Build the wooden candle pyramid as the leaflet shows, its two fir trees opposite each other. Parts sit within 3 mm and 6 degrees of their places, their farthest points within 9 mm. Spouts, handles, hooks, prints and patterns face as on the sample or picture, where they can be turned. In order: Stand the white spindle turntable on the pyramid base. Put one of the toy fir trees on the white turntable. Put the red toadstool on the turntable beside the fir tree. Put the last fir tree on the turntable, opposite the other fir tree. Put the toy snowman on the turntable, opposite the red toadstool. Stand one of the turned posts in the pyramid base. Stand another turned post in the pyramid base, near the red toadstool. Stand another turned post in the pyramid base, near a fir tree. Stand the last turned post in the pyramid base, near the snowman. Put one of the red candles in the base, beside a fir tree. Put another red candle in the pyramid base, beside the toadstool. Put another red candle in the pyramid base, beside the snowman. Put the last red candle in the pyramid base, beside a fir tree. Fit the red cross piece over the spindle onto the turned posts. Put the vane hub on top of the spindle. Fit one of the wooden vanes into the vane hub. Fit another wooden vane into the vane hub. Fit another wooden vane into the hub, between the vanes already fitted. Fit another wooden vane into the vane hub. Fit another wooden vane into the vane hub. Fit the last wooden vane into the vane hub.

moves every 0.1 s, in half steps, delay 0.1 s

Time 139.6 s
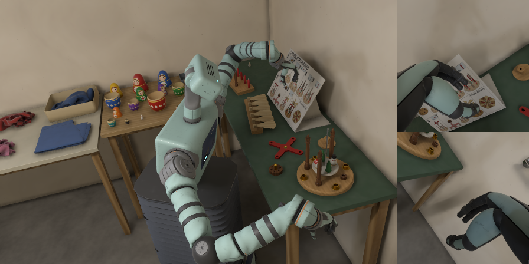C535 R560738431500600500591500542035t512515604i518563606m504563605e472717409 L571694604500600501409500459038t513486604i518435605m503435605e515674656

hold
hold
L493500519500496500500
L489500540500492500500
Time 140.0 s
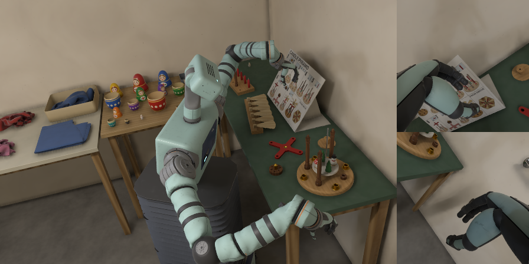C535 R560738430500600500591500542035t512515604i518563606m504563605e472717409 L571694605500600500409500459038t513486604i518435605m504435605e515675657

L484502562500488500500
L481504578500484500500
L479504590500482500500
L478506599501482502500
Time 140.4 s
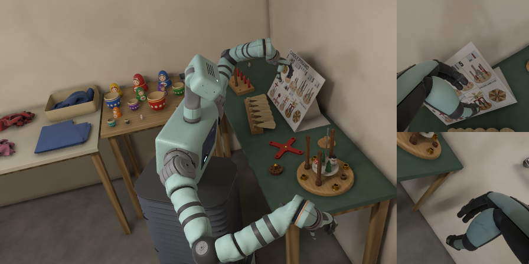C535 R560738431500600500591500542035t512515604i518563606m504563605e472717409 L568696621500600500414500449038t513486604i518435605m504435605e506684663

L475508601501482502500
L473508603500480500500e441534520
L472508601500480500500e440528516
L472510601501480502500e445526512
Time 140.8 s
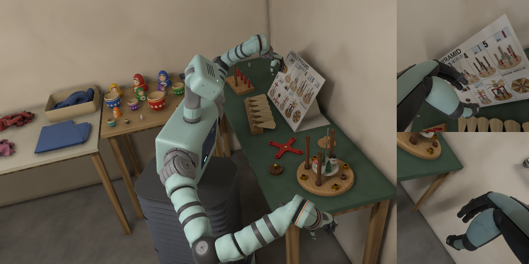C535 R560738431500600500591500542035t512515604i518563606m504563605e472717409 L562698643499600499422499438038t513486604i518435605m504435605e494693668

L472510601503480500500
L471510600503482500500
L469512601500482500500e459530503
L468512602500480500500e464528501
